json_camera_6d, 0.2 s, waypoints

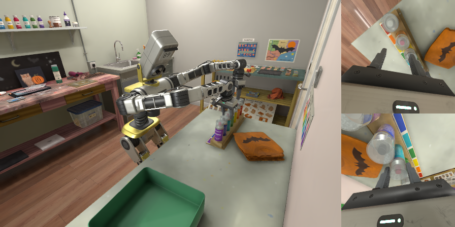R 345 10 1047, 25 78 58, -63 -32 71, 43. L 433 -117 1159, 4 89 45, 15 44 -88, 61. Base. Camera 632, -4 -89 -45
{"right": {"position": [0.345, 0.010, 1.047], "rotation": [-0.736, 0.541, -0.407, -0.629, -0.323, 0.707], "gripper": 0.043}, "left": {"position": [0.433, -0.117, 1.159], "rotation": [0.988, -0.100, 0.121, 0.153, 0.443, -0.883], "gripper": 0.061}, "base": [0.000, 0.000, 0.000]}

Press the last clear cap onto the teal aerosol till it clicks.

{"right": {"position": [0.345, 0.010, 1.047], "rotation": [-0.741, 0.532, -0.410, -0.628, -0.332, 0.704], "gripper": 0.036}, "left": {"position": [0.434, -0.117, 1.158], "rotation": [0.987, -0.107, 0.121, 0.157, 0.444, -0.882], "gripper": 0.061}, "base": [0.000, 0.000, 0.000]}
